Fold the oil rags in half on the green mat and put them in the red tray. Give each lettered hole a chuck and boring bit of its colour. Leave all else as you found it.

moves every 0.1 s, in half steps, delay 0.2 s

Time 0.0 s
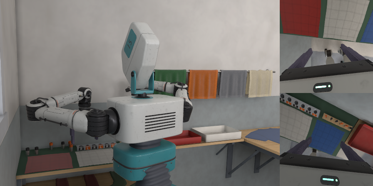C508 R495605677500600500582500558128e564548650 L426615597500600500581500558128e385560535

hold
B500500498
B500500491
B500500482
B500500473
R502500501 L502500501 B500500464
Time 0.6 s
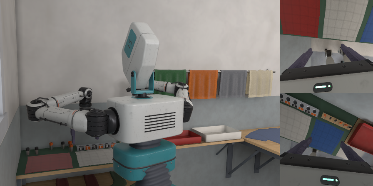C508 R497605677500600500583500556128e565548649 L427615599500600500583500556128e385560537

B500500456
R502500501 B500500449
R503500499 B500500443
B500500437
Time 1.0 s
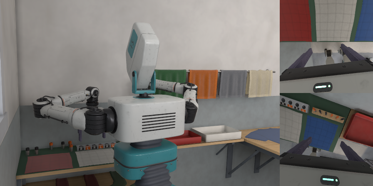C508 R515605678500600500589500546128e578548643 L436615609500600500589500546128e387560550

L502500501 B500500432
R502500501 B500500427
B500500424
B500500422
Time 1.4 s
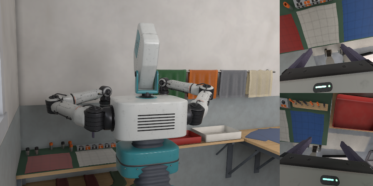C508 R541605675500600500595500530128e599548628 L451615621500600500595500530128e393560574

B500500421
B500500420
B500500421
B500500423
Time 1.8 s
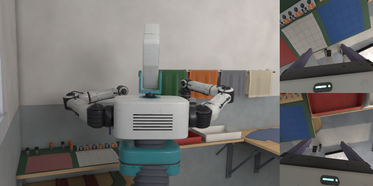C508 R579605663500600500600500504128e620548605 L477615634500600500600500504128e407560602

B500500425
B500500429
B500500434
B500500439
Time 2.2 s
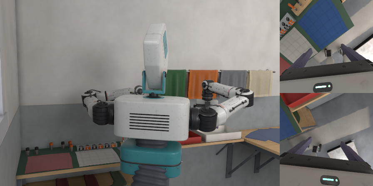C508 R605605646500600500598500483128e635548577 L500615639500600500598500483128e427560625

B500500446
R499500502 B500500453
L499500502 B500500460
R497500501 B500500468
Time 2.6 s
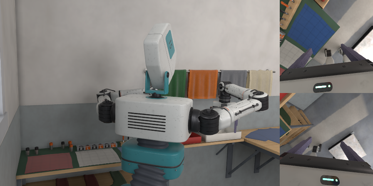C508 R627605624500600500593500463128e641548553 L523615639500600500593500463128e447560639

B500500477
L498500499 B500500486
R499500502 L496500500
L497500501 B509500500
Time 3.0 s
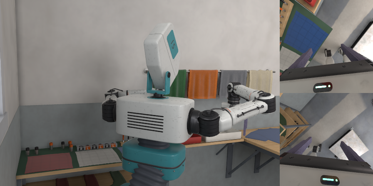C508 R635605614500600500589500454128e643548540 L533615638500600500589500454128e458560646

B523500501
B538500500
R502504505 B549500500
B554500500
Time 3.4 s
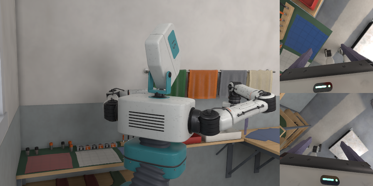C508 R637604617500600500589500454128e645548543 L534615642500600501589500454128e461560650

B553500500
B546500500
B535500500
B521500500
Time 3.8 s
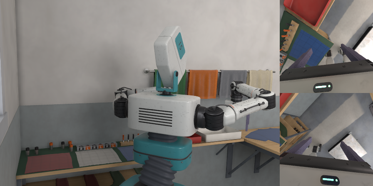C508 R648605638500600500589500454128e655548564 L545615662500600500589500454128e471561670

B507500502
B499500509
B498500521
B499500535
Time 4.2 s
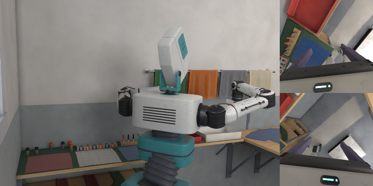C508 R652605648500600500589500455128e660548574 L549615672500600500589500455128e476561679

R499502504 B500500546
L497500501 B501500555
B501500563
R499500502 B500500569
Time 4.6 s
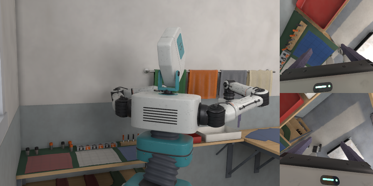C508 R641605661500600500594500465128e658548586 L536615673500600500594500465128e465561673

L498500499 B500500573
B500500575
B500500574
B500500571
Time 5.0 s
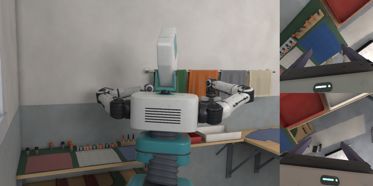C508 R617605683500600500599500486128e650548612 L512615672500600500599500486128e443561657

B500500566
B500500559
B500500550
L502500501 B500500539
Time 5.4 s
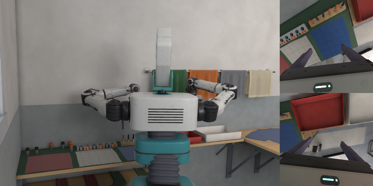C508 R589605699500600500600500508128e637548638 L489615665500600500600500508128e424561635

R503500499 B500500527
L502500501 B500500515
R504500500 L502500501
L502500501
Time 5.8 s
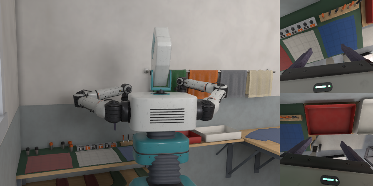C508 R574605704500600500598500518128e627548650 L479615660500600500598500519128e416561622

hold
hold
hold
R489500500500506500497 L498500506500494500497
R477500498500512500494 L496500509500486500494
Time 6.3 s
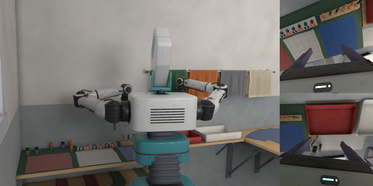C508 R575605704500600500598500519128e626548651 L479615660500600500598500519128e416561621

R470500499500514500500 L494500510500482500500
R470502499500514500496 L493500512500482500490
R468502499500514500500 L492502514500480500500
R468502499500516500495 L492502514500480500495
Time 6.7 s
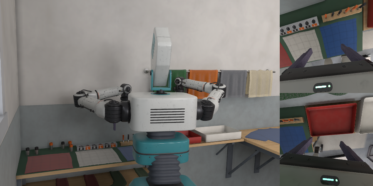C508 R571605704500600500599500511122e624547652 L478615662500600500596500527128e416561621

R467502498500518500500 L492502514500478500500
R464504499500520500496 L492502514500476500496
R464504499500520500500 L494502515500476500500
R464504499500520500494 L494502515500474500494
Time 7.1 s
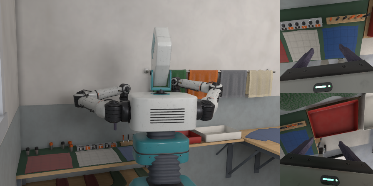C508 R563605704500600500600500499113e619547654 L476615665500600500591500542113e416561621

R462506498500522500500 L492502514500474500500
R462506498500522500495 L492504516500472500495
R462506498502522501500 L492504516502472501500
R464508499501524503494 L492504514502470501494
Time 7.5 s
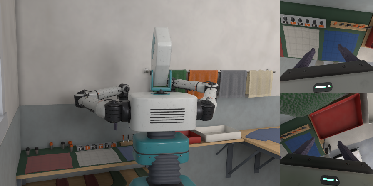C508 R555606703501600500598499483103e613546657 L474616668500600500581500559103e417561622

R465510497499524502500 L492506514500470500500
R462510498500524500494 L492508514500470500494
R462512498500526500500 L492508514500468500500
R465512497500526500494e475494503 L493506512500468500494
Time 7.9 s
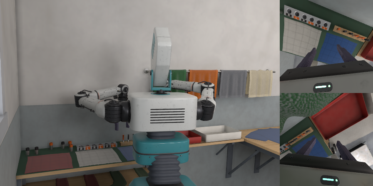C508 R547608703500600500594500465092e608547659 L473617672500600500565500576092e417561622

R467514496500524500500 L493508512500468500500
R468514499500526500494 L493510512500468500494
R468516499500526500500 L495510513500468500500
R471516497502526501494 L496510511502468501494
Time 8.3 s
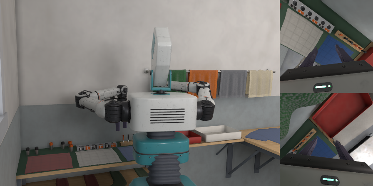C508 R539611702500600500585500447080e601546660 L471619675500600500544500590080e418562623

R474518496502526501500 L496510509502468501500
R474518496500524500494 L495512507500468500495
R475520497499524502500 L495514507500470500500
R477520498499526502495 L497514507500470500494
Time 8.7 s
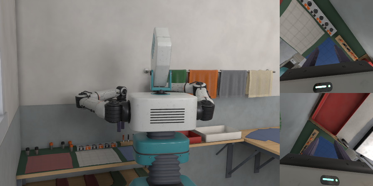C508 R533615701500600500573500431068e596547661 L470621677500600500521500598068e418563623

R480520497500524500500 L498512506500470500500
R480520497500524500495 L499514504500470500495
R482522497500524500500 L499514504500472500500
R484522496500522500495 L499514504500472500495e500502500
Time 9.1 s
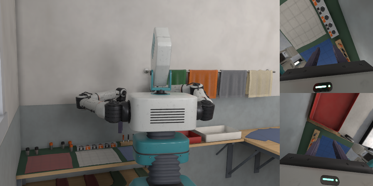C508 R528619701500600500558500419057e592549662 L469624678500600500497500600057e419564624

R487522495502520501500 L499514502500472500500e495502496
R487522495502520501495 L499514502502476501496e497500497
R488524498500516500500 L500518500500482500500
R490528498500510500497 L500522500500488500496
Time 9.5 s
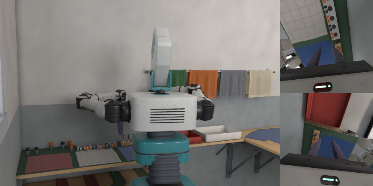C508 R524624700500600500543500410047e589551663 L469627679500600499475500597047e419565624

R491536496500506500500 L500530500501494498500
R493546495500502500496 L500540500500498500496
R494552498 L500546500
R494554498499498502497 L500548500500500500497
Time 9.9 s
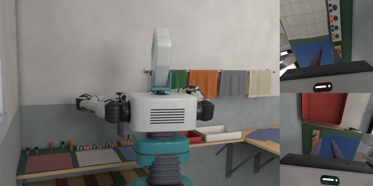C508 R522630699500600500535500406039e587554663 L469632679500600500465500594039e418567623

R496550499 L500544500
R496544500500500500500 L500538500
R497526501 L500522500
R500508500
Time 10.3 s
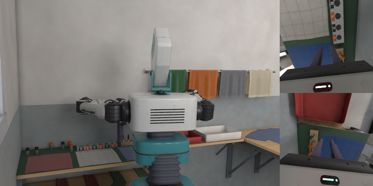C508 R520642698500600500535500406032e586560664 L469642679500600500465500594032e419572624

hold
hold
R500504500 L500504500
R500510500 L500510500
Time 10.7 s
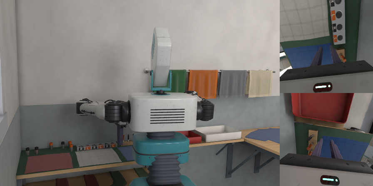C508 R520645698500600500535500406032e585562664 L469645679500600500465500594032e419573623

R500516500 L500516500
R500520500 L502518501
R501520498 L502520501
R501520498 L499522502
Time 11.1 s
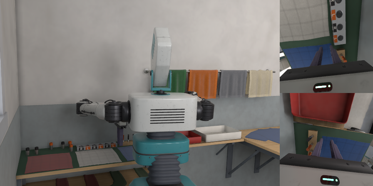C508 R520647698500600500535500406032e585563664 L469647679500600500465500594032e419574623

R500520500 L499520502
R500518500 L499518502
R500516500502500501500 L500516500
R500514500 L500514500
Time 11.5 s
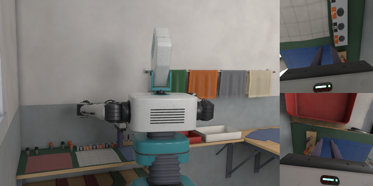C508 R520652698500600500535500406032e584565664 L469652680500600500465500594032e420576624

hold
hold
R500506500498500499494e497496501 L500506500500500500494
R500504500500500500490 L500506500500500500490
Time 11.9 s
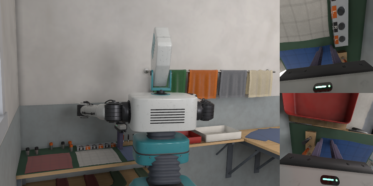C508 R520653698500600501535501406032e584566664 L469653680500600500465500594032e420577624

R501504498 L501506498
R501504496500500500490 L501504496500500500490
R502504494500500500490 L502506494
R501504496500500500490 L500506494500500500490
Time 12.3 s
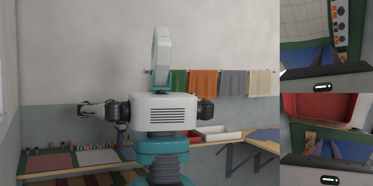C508 R520653698500600501535501406028e584565664 L469653680500600500465500594032e420576624

R501504496 L500506494500500500490
R501504496500500500497 L501506492498500499490
R502504494 L502506490498500499490
R502504494498500499497 L500506494500500500494
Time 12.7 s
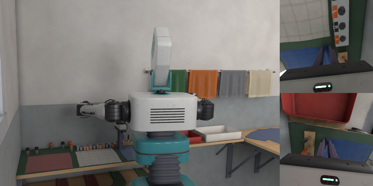C508 R521653697500600501535501406012e585565664 L469653679500600501465499594020e419576623

R503504493 L500506494
R502504494500500500495 L500506494
R505504493 L501506492
R505504493 L501506492
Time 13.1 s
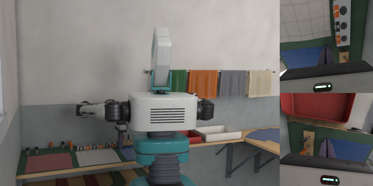C508 R521653696500600501535501406003e585565664 L470653678500600501465499594003e419576623

R503504493 L502506490
R503504493 L502506490
hold
hold
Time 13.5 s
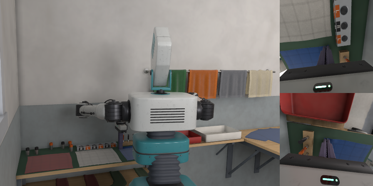C508 R521653696500600501535501406002e587564664 L470653678500600502465499594003e418576622

hold
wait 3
R503496493 L502498490
R504488489 L503490486
R504480489 L502480488
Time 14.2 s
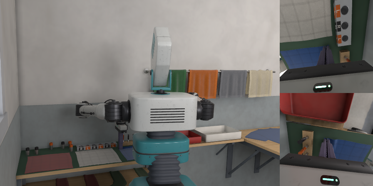C508 R521653695500600501535501406002e587564664 L470653677500600501465499594003e418576622

R504478489502500501500 L502476488502500501500
R505478487 L503478486
R506476485 L506478485502500501500
R506476483502500501500 L506476485504500501500
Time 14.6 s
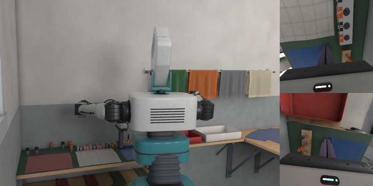C508 R522649692500600502535502406002e589562664 L471649674500600502465498594003e417575621

R507476481504500501500 L505474482504500501500
R508476479506500502500 L506474479506500502500
R508474479507500503500 L507476477506500502500
R507476475507500503500 L507476475507500503500
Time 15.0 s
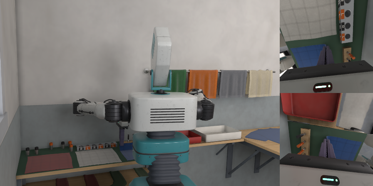C508 R524644689498600504535505406002e593558663 L472644670499600505465495594003e415573620

R508478473507500503500 L508478473507500503500
R509480471507500503500 L509480471507500503500
R511480472509500504500 L511480472509500504500
R512482468511500504500e521472489 L512482468510500506500
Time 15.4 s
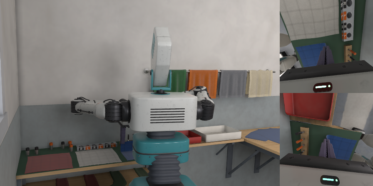C508 R525639684496599510535511407002e599553662 L474639665497599510466490593003e413570618

R511486466511500504500e521476489 L511486466510500506500
R510494468511500504500 L511494466509500504500
R510502468509500504500 L510502468509500504500
R510510468509500504500 L510510468509500504500
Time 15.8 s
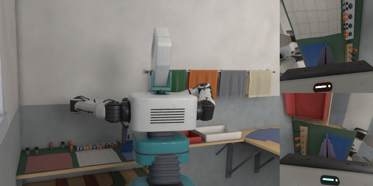C508 R528635676492598519534521408002e605548660 L477635657493598519466480592003e412568617

R510516468510500502500 L510516468509500504500
R510518468510500502500 L510520468509500504500
R510520469509500504500 L510520469509500504500
R510522474507500503500 L510520474507500503500
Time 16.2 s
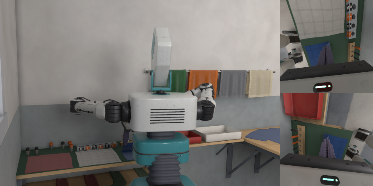C508 R530637670490596526534528410002e608548659 L479637651491596526467472590003e412570617

R509522476506500502500 L509522476506500502500
R507522477506500502500 L507524477506500502500
R506522479507500503500 L506522479507500503500
R507522481506500502500 L508520479506500502500
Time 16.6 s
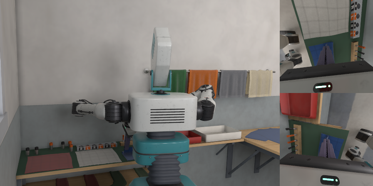C508 R532642664488594532533534412002e608551660 L481642645488594532467466588003e414573619

R506520483504500501500 L507520481504500501500e514512509
R506520483504500501500 L505520482504500501500
R506518485504500501500 L504518484
R503516486504500501500 L505516487502500501500
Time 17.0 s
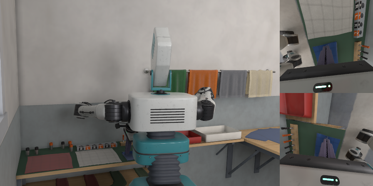C508 R534647659486592536532539414002e607555660 L483647640487592536468461586003e417577621

R502514488 L504514489502500501500
R503510493502500501500 L503510493502500501500
hold
L500500500
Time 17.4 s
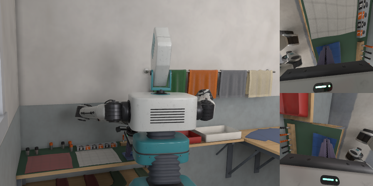C508 R535650656486591538532541414002e606558661 L484650637486591538468459586003e419580622

hold
R500498500500500500520 L500498500500500500519
R500496500 L500496500
R501492498498500499528e496484499 L501492498500500500528
R501488498e494480498 L499490497498500499500
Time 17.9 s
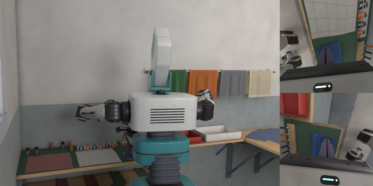C508 R535650656485591538532541414002e606559661 L484650637486591538468459586003e419581622

R500486500496500499534e501488496 L500488500496500499529
R500486500494500498500 L500484500494500498500
R499486502494500498500 L500484500494500498500
R499484502494500498500 L499484502494500498500
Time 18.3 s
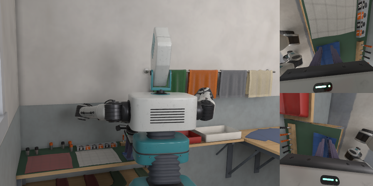C508 R535648656486592537532539414017e606556661 L484648637487592537468461586036e418579622

R499484502494500498500 L499486502494500498500
R499486502494500498500 L499486502494500498500
R499488502494500498500 L499488502494500498500
R499488502496500499500 L499488504494500498500
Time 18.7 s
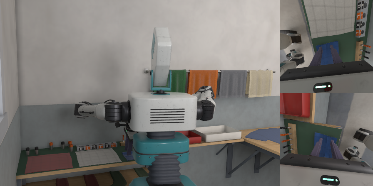C508 R535644656488594532533534412036e608553660 L484644637489594532467466588036e417577621

R499490502496500499500 L499490502
hold
hold
R500500500
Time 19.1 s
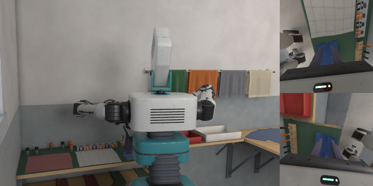C508 R535642656489595529533531411036e608551659 L483642638490595530467469589036e415574620

L500500500
R500500500500500500497 L499500502498500499497
R497502503496500499500 L502502507496500499500
R492504505493500497492 L502504511493500497500
R489506506491500496500 L504506512488500498496
R489508506489500496495 L504508512488498498491
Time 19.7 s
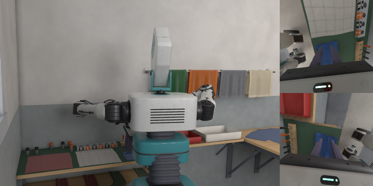C508 R535642657490595528533530411036e608550659 L483642638490595528467470589033e415574620

R491510507487500495500 L503510514487500495500
R489512506487500495494 L505512515485500494494
R489512506485500494500 L504512512485500494500
R490512505484500496496 L505512510485500494495
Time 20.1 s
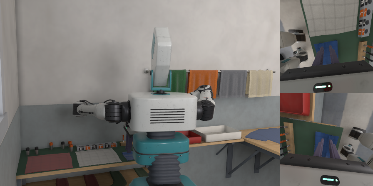C508 R532644658493598519534521408023e606551660 L484644641493598519466479592024e415575619

R492514503485502494500e481504505 L503514510484500496500
R493516502488500493500 L503516508486500497500
R494516504492500493500 L502516505489498500500
R495518502496500494500 L502516505492498503500
